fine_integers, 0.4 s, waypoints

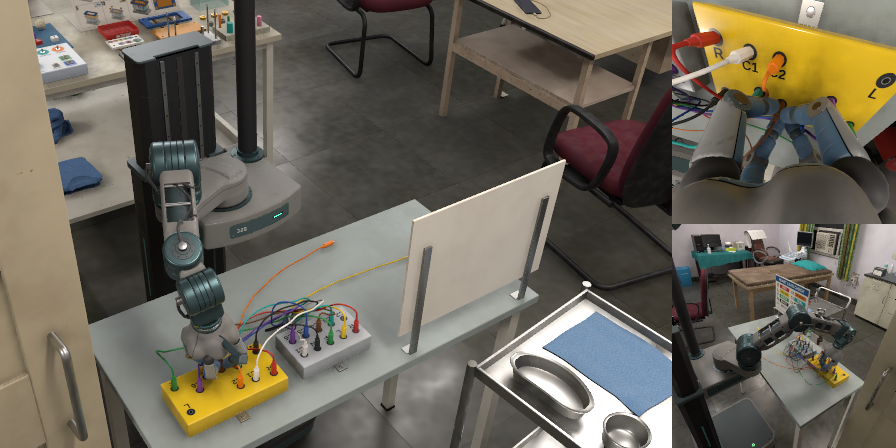R 511 -307 66, -18 19 -97, -62 -78 -4, 12, tips 0 -22 156, 6 0 152, 0 10 158, -8 0 156. Base. Camera 1520 -892 1289, -60 53 -60, 63 77 5
51081,-30737,6576,-28339,9850,3492,1215,0,-2161,15600,558,0,15177,0,955,15801,-811,0,15633,0,0,0

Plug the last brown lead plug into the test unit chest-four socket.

51527,-30102,6828,-28374,9817,3467,1042,0,-2026,15616,1882,0,15587,0,1778,15554,-1832,0,15580,-5,7,-6
